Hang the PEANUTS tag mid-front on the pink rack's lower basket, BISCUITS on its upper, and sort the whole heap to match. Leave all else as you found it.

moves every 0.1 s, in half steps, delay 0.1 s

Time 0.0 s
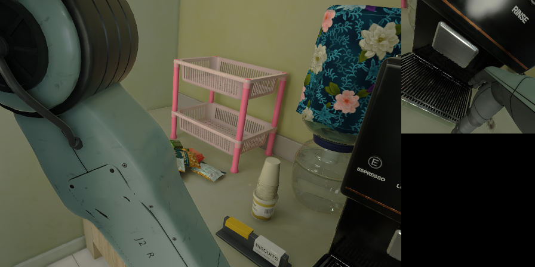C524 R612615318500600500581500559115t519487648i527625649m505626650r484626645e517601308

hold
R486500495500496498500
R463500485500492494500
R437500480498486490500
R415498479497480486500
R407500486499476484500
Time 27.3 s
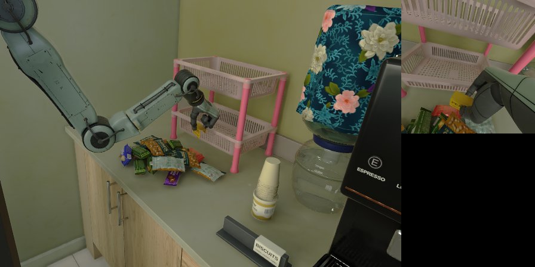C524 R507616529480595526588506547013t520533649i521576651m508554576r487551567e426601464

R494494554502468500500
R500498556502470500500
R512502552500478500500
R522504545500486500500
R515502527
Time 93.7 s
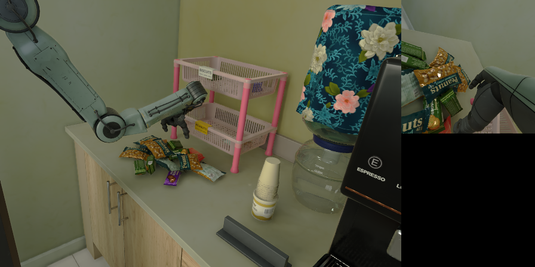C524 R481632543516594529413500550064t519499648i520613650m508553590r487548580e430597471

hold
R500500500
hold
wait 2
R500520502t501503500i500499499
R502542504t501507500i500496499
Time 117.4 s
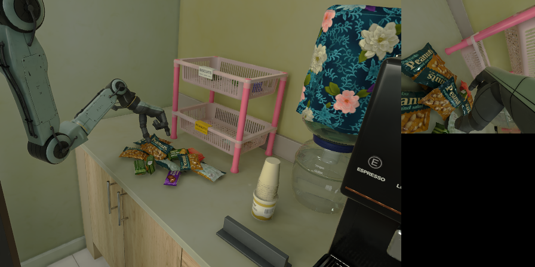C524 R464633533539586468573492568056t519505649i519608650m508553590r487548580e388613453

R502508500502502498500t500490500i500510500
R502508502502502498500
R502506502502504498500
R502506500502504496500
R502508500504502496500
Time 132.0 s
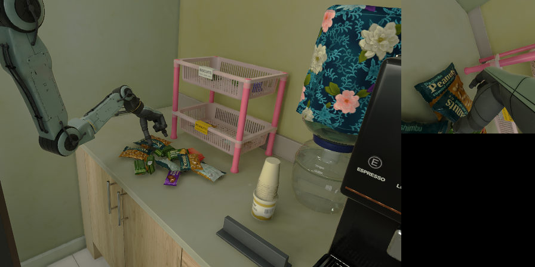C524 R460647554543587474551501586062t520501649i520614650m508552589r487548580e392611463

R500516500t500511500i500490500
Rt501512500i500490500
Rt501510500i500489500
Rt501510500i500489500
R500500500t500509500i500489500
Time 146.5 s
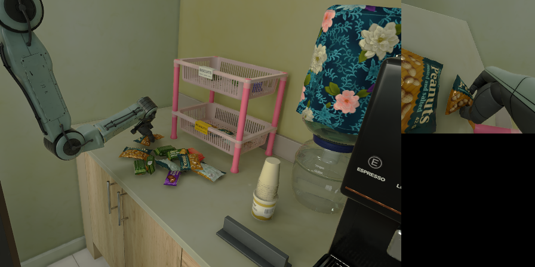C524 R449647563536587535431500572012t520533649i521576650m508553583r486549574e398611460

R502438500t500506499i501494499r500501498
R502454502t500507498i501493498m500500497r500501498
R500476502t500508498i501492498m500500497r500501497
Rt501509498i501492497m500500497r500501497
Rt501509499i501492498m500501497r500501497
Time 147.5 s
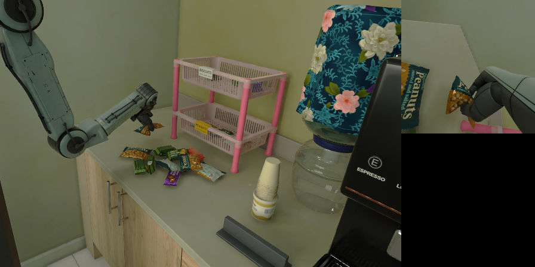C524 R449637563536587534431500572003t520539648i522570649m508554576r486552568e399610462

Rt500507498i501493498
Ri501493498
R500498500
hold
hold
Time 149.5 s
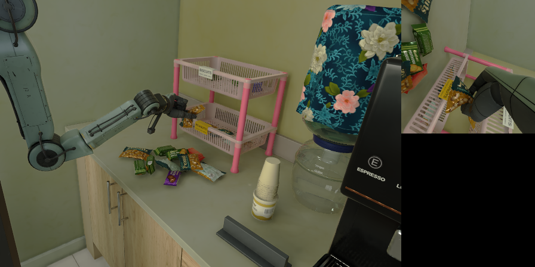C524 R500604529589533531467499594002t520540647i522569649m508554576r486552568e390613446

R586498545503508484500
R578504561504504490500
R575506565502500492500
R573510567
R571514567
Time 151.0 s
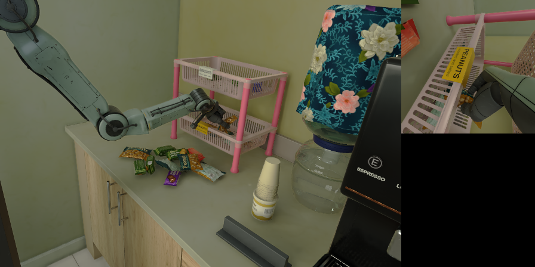C524 R538625555574564519471505596002t520540647i522569649m508554576r486552568e434594473

R506532506491502526500
R506526506491502522500
R504516504495500514500
R500506502498500506500
hold
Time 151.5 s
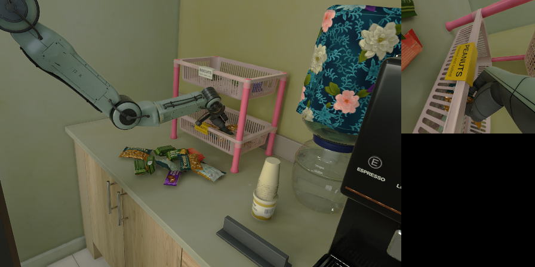C524 R539632556563577513472507596002t520540647i522569649m508554576r486552568e441588477

hold
hold
hold
hold
hold
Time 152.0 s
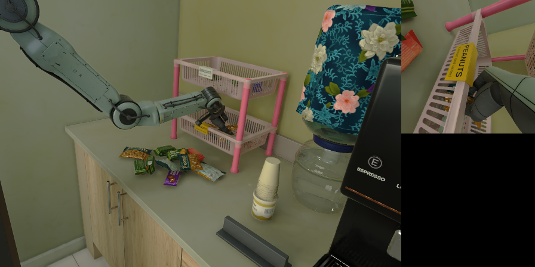C524 R539632556563577513472507596002t520540647i522569649m508554576r486552568e441588477

R500502500t500503499i501496499
Rt499485504i498516504m500499503r500499504
R500502500t500464504i498538504m500499505r500497508
Rt500451499i498548499m500499511r500498507
Rt500463496i500537495m500500506r500499507
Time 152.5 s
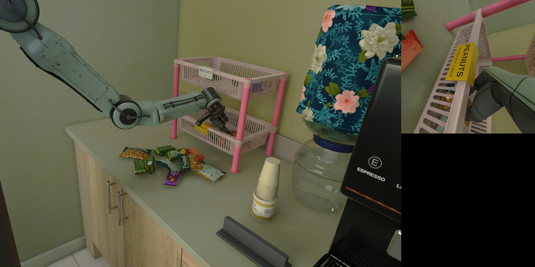C524 R539633556563577513472507596040t519515652i520598654m508553580r486549574e441588477

Rt500480496m500500507r500500505
hold
hold
Ri500504499
R498498500500500498500
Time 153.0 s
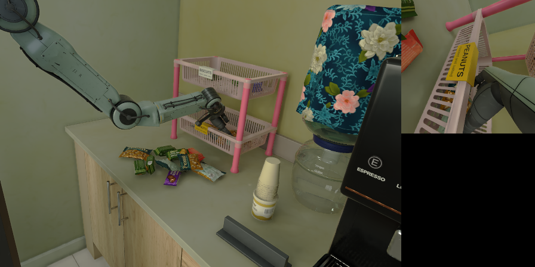C524 R539633556563577513472507596081t520487647i520622649m508552589r486549580e441588477

R496486498504498490500
R494474494507498482500
R492462492511500474500
R490456490513498467500
R488454490513498465500
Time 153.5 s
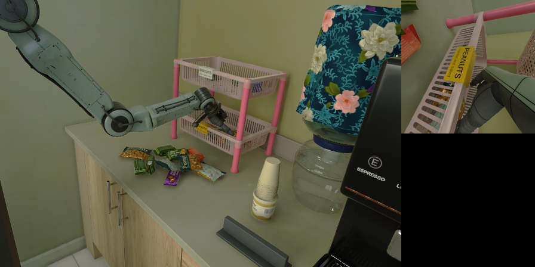C524 R537624555576562520471505596083t520487647i520625648m508552589r486549580e432595472

R490454490515498465500
R490454492515498465500
R490454490515500465500
R483454485515500465500
R473458475513500465500
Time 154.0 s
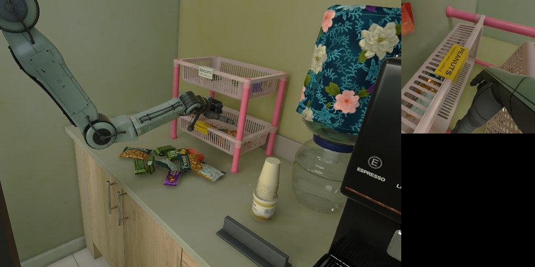C524 R535611553590535527471501596083t520487647i520625648m508552589r486549580e423602466

R450470456509500476500
R429484437
R419494429
R417500429500498500500
R415508437498500506500
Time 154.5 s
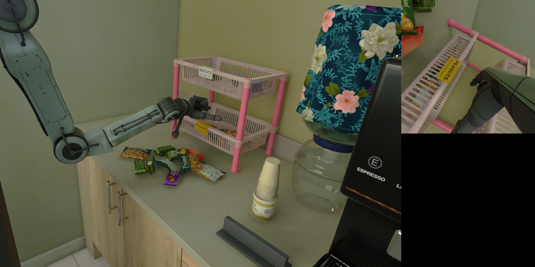C524 R518605538594521529471500596083t520487647i520625648m508552589r486549580e404610454

R412514447496502512500
R406520460493504520500
R403526474491504526500
R404532492491506530500
R408536504491508534500
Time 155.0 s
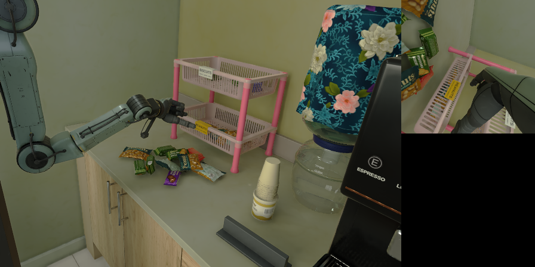C524 R492610526589537525473501596083t520487647i520625648m508552589r486549580e383613442

R412538511491508536500
R417538515491508536500
R419538515493508536500
R419538517493508536500
R419540517493506538500
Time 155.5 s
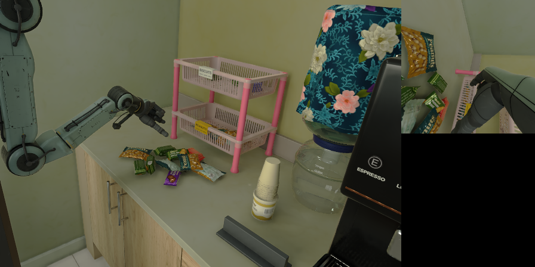C524 R467622529573566514481500598083t520487647i520625648m508552589r486549580e377613437

R419544515493506538500
R419550515495506536500
R421554515495506534500
R436550512497506528500
R456540510499504520500
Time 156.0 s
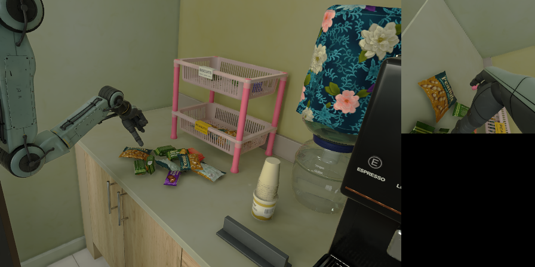C524 R444636532548587506487500599083t520487647i520625648m508552589r486549580e377613434

R478524505498500512500
hold
R500500500
hold
hold
hold
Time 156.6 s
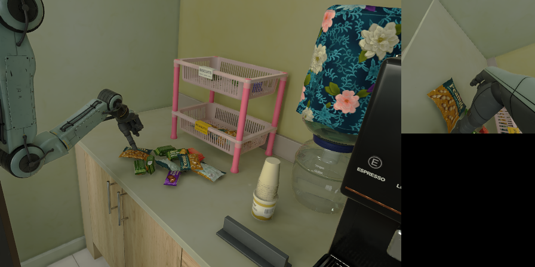C524 R439641533542591505488500599083t520487647i520625648m508552589r486549580e377613433

R500520500502508500500t500503501i500492502
R500544502502516500500t500507501i500488501
R500554502500516500500t500510501i500487501
R500554500500514500500t500510500i500490500
R500544500t500510500i500490500
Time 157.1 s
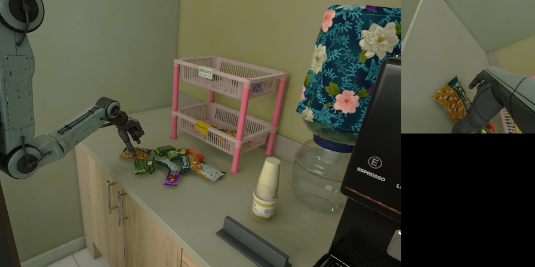C524 R439650533542591501498500600067t520496649i520611650m508552589r486549580e376612431

R500530500t500510500i500490500
R498514500t500511500i500490500
R498504498t500511500i500489500
Rt500511500i500488500
Rt500511500i500488500
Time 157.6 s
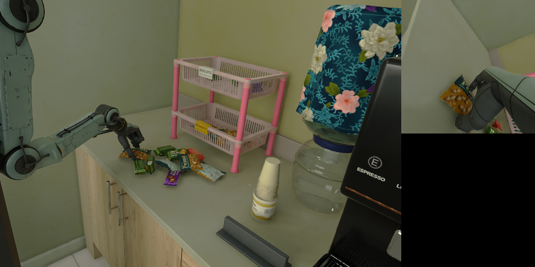C524 R439656533542591500500500600044t519511649i520596650m508552589r486549580e375612430

Rt500511500i500488500
Rt500511500i501488500
Rt500511500i501487500
Rt500511500i501486500
Rt501512499i501491499
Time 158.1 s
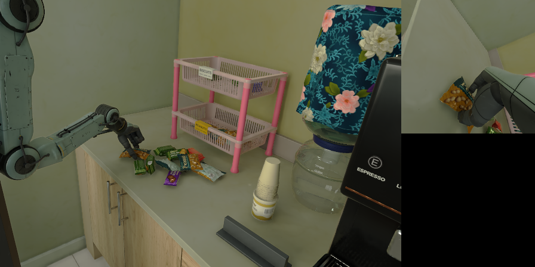C524 R439655533542591500500499600026t519523649i520583651m508552589r486549580e375612430

Rt501502499
Rt501506499i502489498m500500499r500500499
Rt501509498i502485497m500500496r500500496
Rt501512498i502484496
R500498500t501511498m500500496r500500496
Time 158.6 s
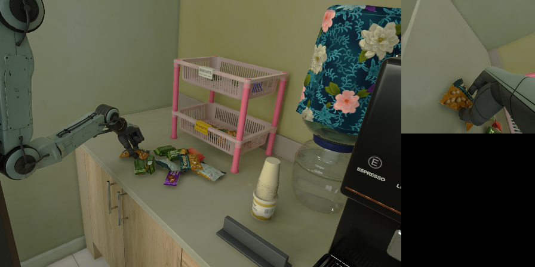C524 R439655533542591501500499600015t520529648i521573650m508552587r486549577e375612430

R500480500i502490497m500500496r500500497
R502458502t500506499i501494499m500500496r500500497
R500440500t500502500i500498500m500500496r500501497
R500430500m500500497r500501497
R500438502t500503500i500497500m500501498r500501498
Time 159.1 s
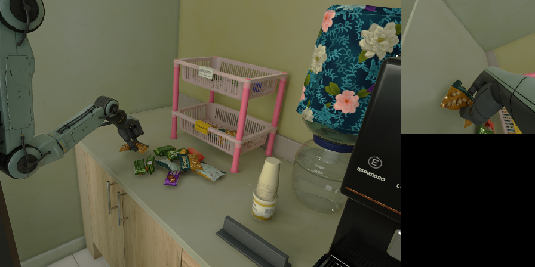C524 R439645533542591501500499600009t520532648i522568649m508553580r486550572e376612431

R500454500t500505499i501495499
R500476500t500507499i501493498m500501499r500501499
R502492500t500509499i501492498m500500498r500501498
Rt501509498i501492497m500500498
R500500500t501510498i501491497m500500498r500501498
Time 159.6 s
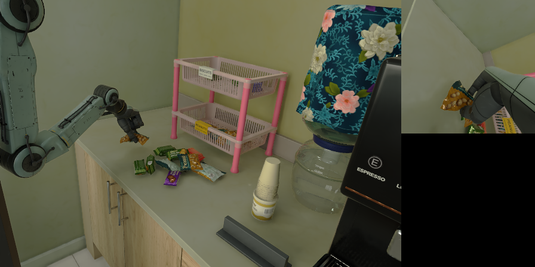C524 R439637533542591500500499600006t519535648i522566649m508553577r486551569e378613434

Ri501491497
hold
hold
Ri501494498
Rt501506499i501495499
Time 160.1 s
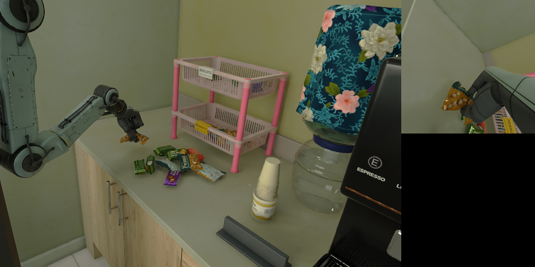C524 R439637533542591500500500600003t519536648i522564649m508554576r486552568e378613434

Rt501504499i500497499
Ri500497499m500500501r500499501
Rt501503500i500497500m500500503r500499503
R500498500t501502500i500498500m500499504r500498504
R512486502500498492500i500498500m500499505r500498504
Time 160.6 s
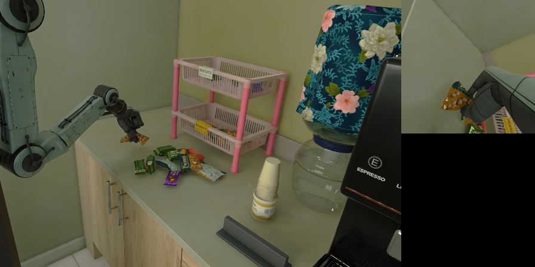C524 R439637533542591500500500600005t519535649i522565650m508553578r486551570e378613434

R524472505499494482500m500499505r500499504
R536458507499492476500m500500504r500499504
R546448508501490470500m500500503
R552446508503490466500m500500502r500500502
R554448508503488466500m500500502r500500502
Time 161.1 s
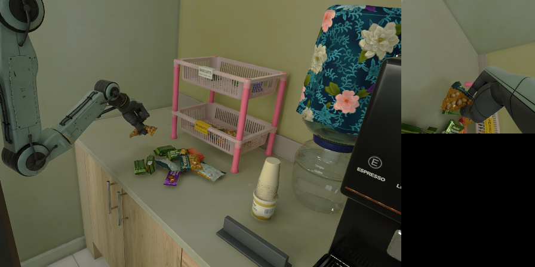C524 R451624535562578505492500600005t519535649i522566651m508552585r486549576e379613437

R554452510503488466500
R554454510505490466500m499500502
R554456510505490466500r500500501
R557460512505488468500m500500501
R561466514507488468500
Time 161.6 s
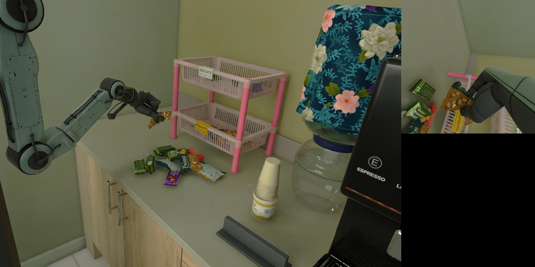C524 R467611539582554516481500598005t519535649i522566651m508552588r486549578e381613440

R565470517509490466500t500502500
R571474527507490468500
R576478539507490472500
R576486551507494478500
R572496561505496484500
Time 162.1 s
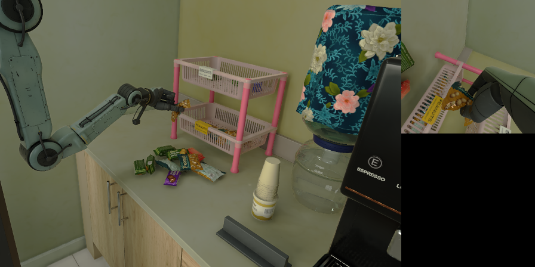C524 R486603547592530526473500596006t519534649i522565650m508552588r486549578e386613445

R567502567504498488500
R563506570502498492500
R561508572502498494500
R559510572
R549520566498500506500
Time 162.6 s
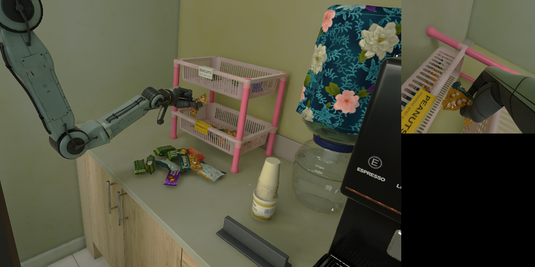C524 R505604566594520528472500596006t519534649i522565650m508552588r486549578e401610460

R536532559493500516500
R520536543491500524500
R505538528489500528500
R499538520489498528500
R499536518489500526500
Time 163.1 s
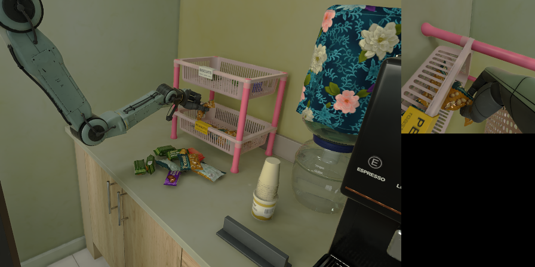C524 R512614578589539525472503596006t519534649i522565650m508552588r486549578e413604473

R499536516489500528500
R499538518489500528500
R501536518489502526500
R499534516489502526500t501503499
R499530514491500524500
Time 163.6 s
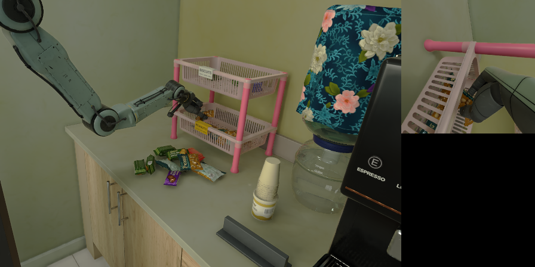C524 R511625583576562519472506596006t519534649i522565650m508552588r486549578e420598481

R498526510493500520500
R500514506494502512500
hold
hold
hold
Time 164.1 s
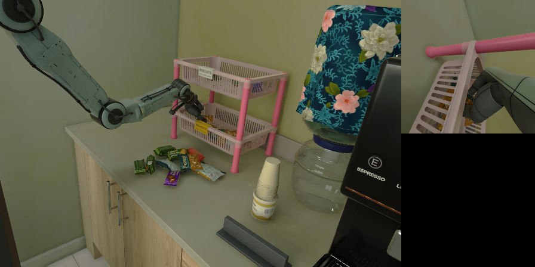C524 R511630585568572514472507596006t519534649i522565650m508552588r486549578e425593486

hold
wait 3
R498502500t500501500i500501500
Rt500485503i498520504m500500501r500500501
R500502500t500465501i497546501m500500502r500500502
Rt501460499i499550498
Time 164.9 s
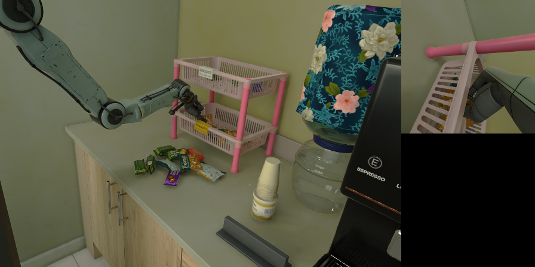C524 R510630585568572515472507596012t519531650i521572652m508552588r486549578e425593486

Rt501469496i500537494
hold
hold
hold
hold
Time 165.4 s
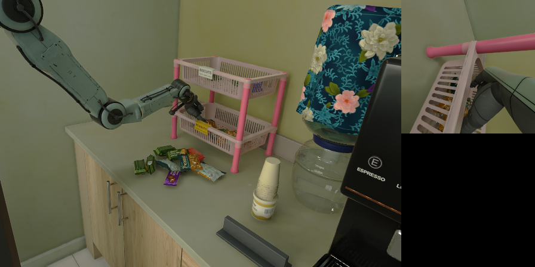C524 R511630585568572515472507596079t520488648i520620650m508552590r486549580e425593486

R500498498
R500488494504498492500
R500474488507498482500
R497462482511498474500
R497454480515498467500
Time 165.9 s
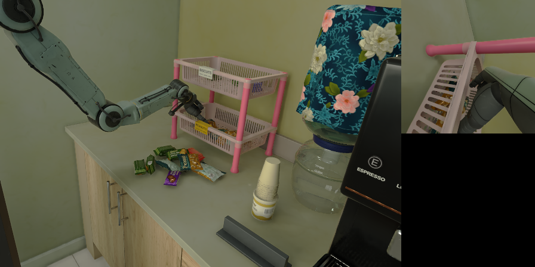C524 R511627583572567517472506596080t520488648i520620650m508552590r486549580e423596484

R499452480515498465500
R501452480515500465500
R501454478515500465500
R495454474513500465500
R480454457513500469500
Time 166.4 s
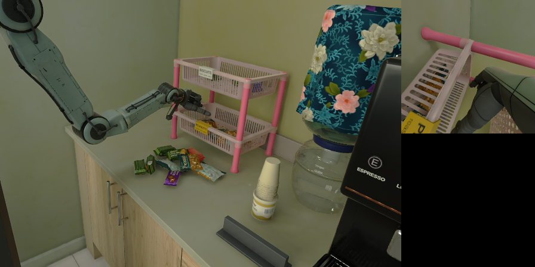C524 R511613578589538526471502596080t520487648i520620650m508552590r486549580e413604474

R462460439511500476500
R443474426
R433486423500500500500
R431494421496502508500
R433500421496508512500
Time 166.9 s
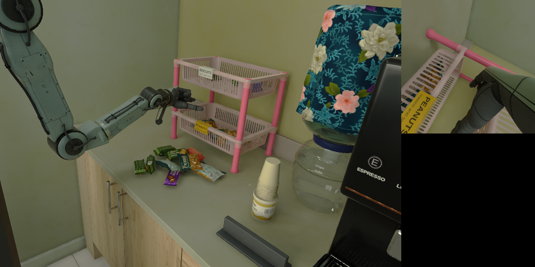C524 R499603561593522528471500596080t520487647i520620650m508552590r486549580e398611458

R439512420497516518500
R447520424495522522500
R459526434495526524500
R472530445497528524500
R482532455497530524500
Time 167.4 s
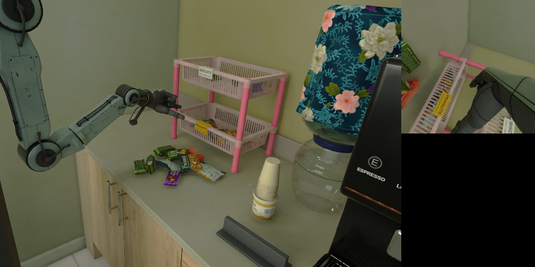C524 R484607540591538514485500599080t520487647i520620650m508552590r486549580e384613444

R488532460499530524500
R491532464501530524500
R493534466501530524500
R495534468503530524500
R495534466505530524500
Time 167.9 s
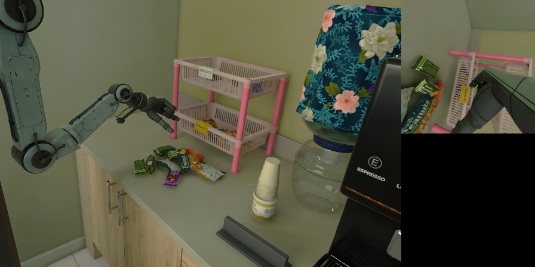C524 R479618526579560487516499599080t520487647i520620650m508552590r486549580e382613442

R495534466505530524500
R497534466505528522500
R497536466507528522500
R495538466509530522500
R495542466511530520500
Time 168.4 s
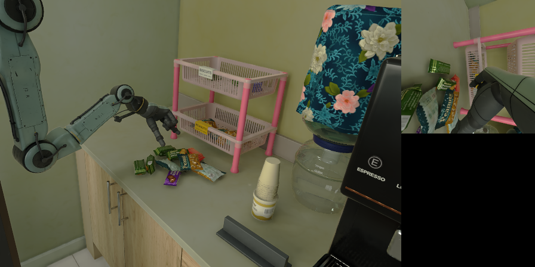C524 R478628517560575473540500591080t520487647i520620650m508552590r486549580e383613442

R497544466511528518500
R497542470511522516500
R497534478508516512500
R500520488504510506500
hold
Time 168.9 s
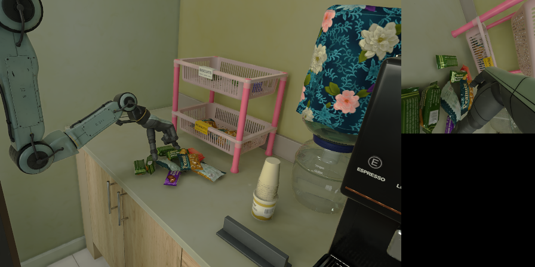C524 R476640508539587470562500579080t520487647i520620650m508552590r486549580e381613440

hold
hold
hold
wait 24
R502502500500500508500t500504501i500501500
R502504500501498514500
